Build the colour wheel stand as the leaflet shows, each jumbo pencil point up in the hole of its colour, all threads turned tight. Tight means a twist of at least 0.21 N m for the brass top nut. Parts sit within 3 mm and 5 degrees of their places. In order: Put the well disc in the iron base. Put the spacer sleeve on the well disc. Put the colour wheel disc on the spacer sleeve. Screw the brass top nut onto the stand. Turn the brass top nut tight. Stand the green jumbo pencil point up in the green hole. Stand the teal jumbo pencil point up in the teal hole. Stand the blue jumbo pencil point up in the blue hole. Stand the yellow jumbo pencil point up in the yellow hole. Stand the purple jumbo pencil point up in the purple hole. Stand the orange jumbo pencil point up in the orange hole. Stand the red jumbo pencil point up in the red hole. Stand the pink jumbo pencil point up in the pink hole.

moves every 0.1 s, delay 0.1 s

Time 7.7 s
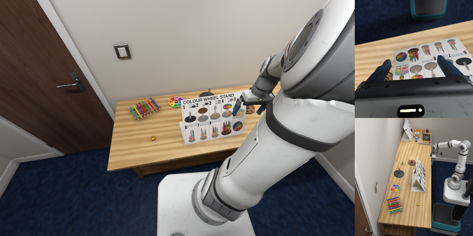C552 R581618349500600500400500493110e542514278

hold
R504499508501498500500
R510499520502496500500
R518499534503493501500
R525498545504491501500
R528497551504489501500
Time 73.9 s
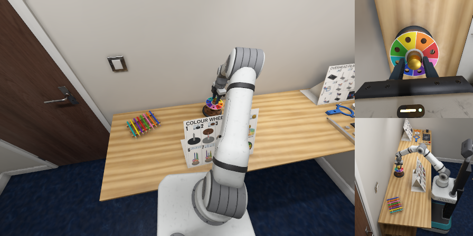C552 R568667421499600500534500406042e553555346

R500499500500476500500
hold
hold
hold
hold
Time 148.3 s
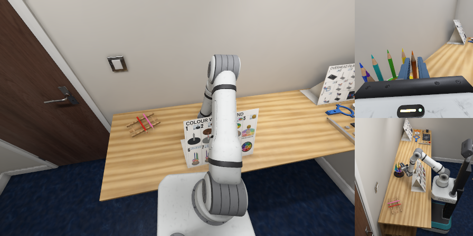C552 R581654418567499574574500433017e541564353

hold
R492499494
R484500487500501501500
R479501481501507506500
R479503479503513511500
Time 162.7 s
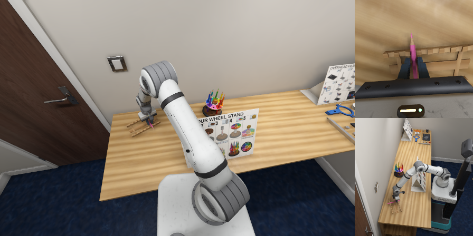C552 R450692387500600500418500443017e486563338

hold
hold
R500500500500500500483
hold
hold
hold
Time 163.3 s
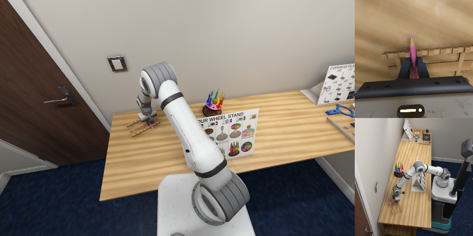C552 R450693388499600500418500443011e486564338

hold
hold
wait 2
R501488499
R502476500500498498500
R511464501502492491500
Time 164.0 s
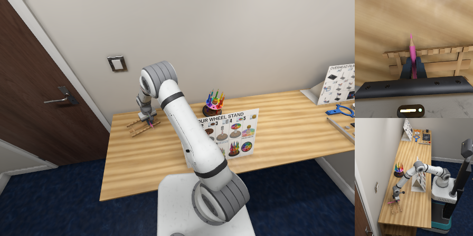C552 R451690387500600500418500443010e486563337

R522460503503485484500
R534458505504481480500
R543460506503481478500
R550464507502481478500
R554467507501482478500
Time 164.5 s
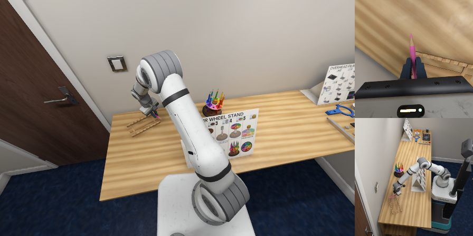C552 R469668390531595510444527421010e490549329

R557470507500483478500
R558471507499484479500
R558473508498484479500
R559475508498485479500
R559477508497485479500
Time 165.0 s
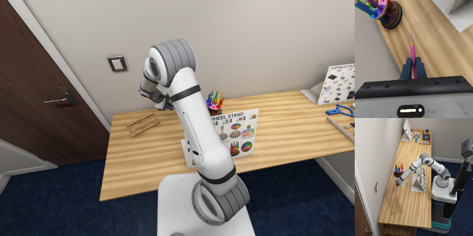C552 R495655393556580521478538410010e497543326

R559477508496486479500
R559478508495486479500
R560479508494487479500
R560480509494487478500
R559481510494488477500
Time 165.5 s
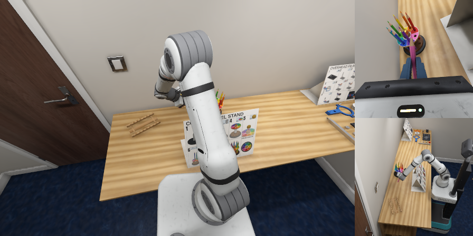C552 R529643398576556532518530406010e508538326

R559482510494488475500
R559485511493489475500
R556489513494490474500
R551493515496492474500
R541501517500493475500
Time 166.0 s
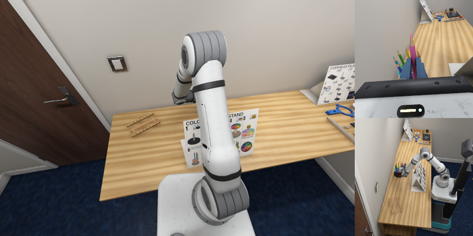C552 R555636404587527542541509409010e516540332

R530508517504494478500
R517513512504495485500
R507513506503497492500
R501511501
R500511500
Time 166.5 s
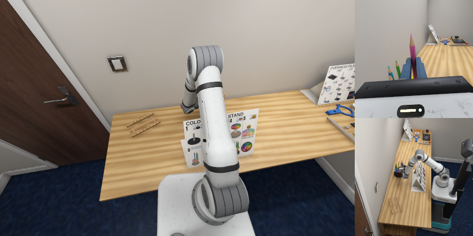C552 R566641410587501550550500413010e521555346

R500509500
R500508500
hold
hold
hold
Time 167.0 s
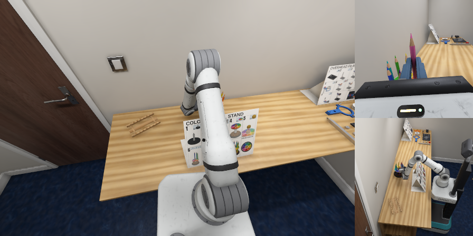C552 R566645410587501550550500413010e521557348

R500511499
R501522500
R501530500
R501531500
R500526499
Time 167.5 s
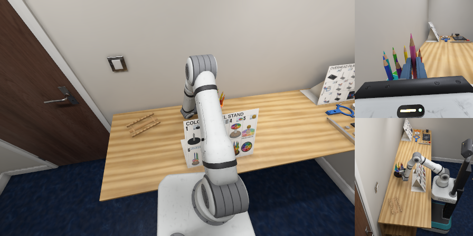C552 R566655410587501549549500413010e520566353

R500519500
R500514500
R500511499
R500506499
hold
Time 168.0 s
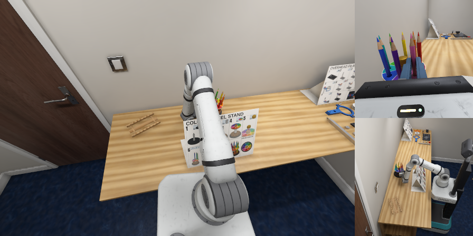C552 R566663410587501550550500413010e520573356

R500500500
hold
R500500500500500499510
R500500500500500500507
R500500500500500500500
hold
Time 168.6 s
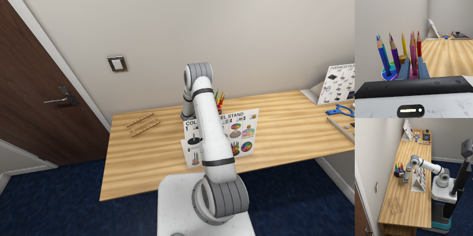C552 R566663410587501550550500413020e520573356

hold
hold
hold
hold
R491500495
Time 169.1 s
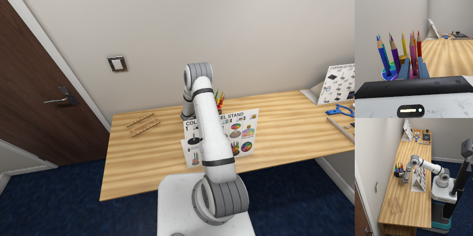C552 R566663410587500550550500413017e520573357

R482499490500500500540
R473497487500500500540
R468494487500500500540
R464489488500500500540
R464486490500500500540
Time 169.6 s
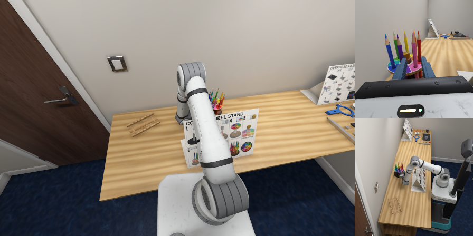C552 R554661405587500550550500413042e509570353

R470487493500500500540
R479491495500501500540
R489495498500501500540
R496498499500500500536
hold
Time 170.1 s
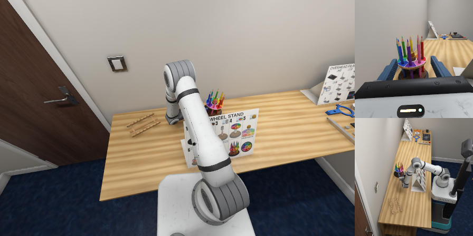C552 R543656402587501549549500413083e502567349

hold
hold
hold
hold
hold
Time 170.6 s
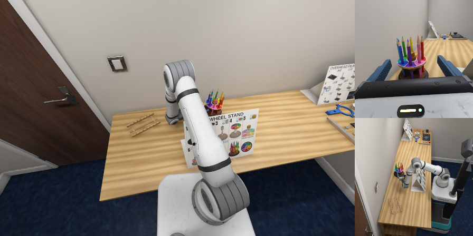C552 R543656402587501549549500413110e502567348

hold
hold
hold
hold
hold
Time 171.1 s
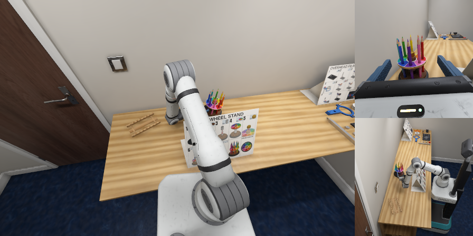C552 R543656402587501549549500413110e502567348

done
